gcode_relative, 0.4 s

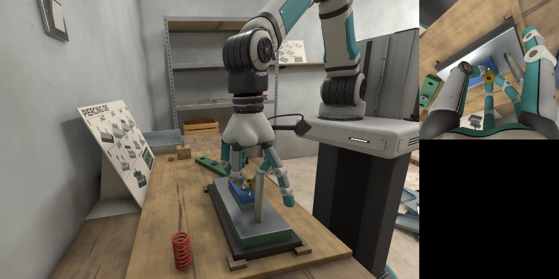R 578 151 917, -1 0 -100, 99 -11 -1, 19, tips 0 -18 146, 89 -29 145, 10 14 145, -11 15 146, -89 -29 145. Base. Camera 795 458 1112, -38 -89 -26, -91 41 -6

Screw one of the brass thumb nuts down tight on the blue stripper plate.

G91 G1 X0.2 Y-0.3 Z-10.3 A0.0 B0.0 C0.0 S4.5
M100 (ring) -0.9 -1.0 -0.8
